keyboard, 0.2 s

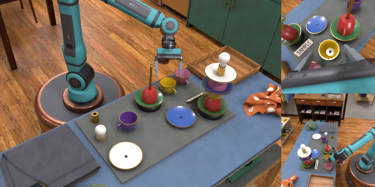R 157 923 1156, 0 74 -67, -100 0 0, 100. Camera 1022, 2 67 74, 100 -3 0

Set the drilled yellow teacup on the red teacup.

> f13 s5
